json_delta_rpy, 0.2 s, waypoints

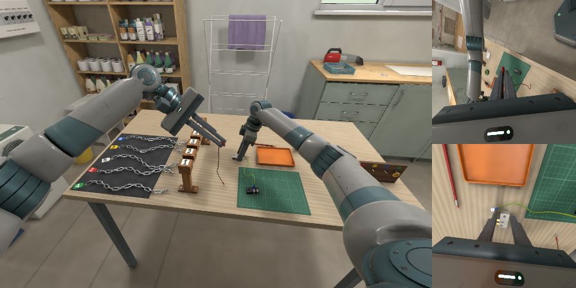R 716 -481 21, 15 21 -97, -79 61 0, 40. L 541 -272 291, -39 -63 -67, -8 75 -66, 4. Camera 134 -44 632, 71 -37 -60, -47 -88 0

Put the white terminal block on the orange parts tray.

{"right": {"position": {"x": 0.0, "y": -0.5, "z": 0.3}, "rotation": {"roll": -0.1, "pitch": -0.9, "yaw": -0.3}, "grip": 0.00}, "left": {"position": {"x": -0.1, "y": -0.2, "z": -0.3}, "rotation": {"roll": -0.1, "pitch": 0.1, "yaw": 0.5}, "grip": 0.00}}
